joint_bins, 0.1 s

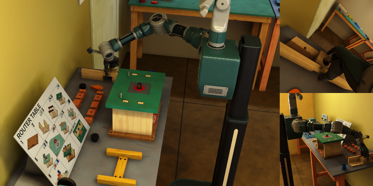R joints 91 39 -119 67 69 -84 127, 621 -373 48, 0 -1 -100, -4 -100 1, 60, tips 15 -4 124, 15 98 125, 6 44 75, -10 40 66, -21 39 59. Torso joints 688. Base. Camera 169 1534 1172, 11 -83 -55, -99 -16 3

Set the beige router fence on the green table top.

128 128 128 128 128 128 128 93 128 132 128 128 126 128 128 128 128 128 128 128 128 128 128 128 128 128 128
